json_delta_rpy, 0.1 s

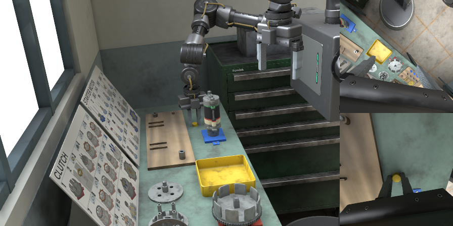R 510 -217 815, 0 0 -100, -99 -16 0, 24. L 320 271 1160, 0 0 -100, -47 88 0, 110. Base. Camera 638 1266 1490, -2 -92 -39, -99 6 -10

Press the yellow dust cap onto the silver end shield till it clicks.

{"right": {"grip": 0.00}}
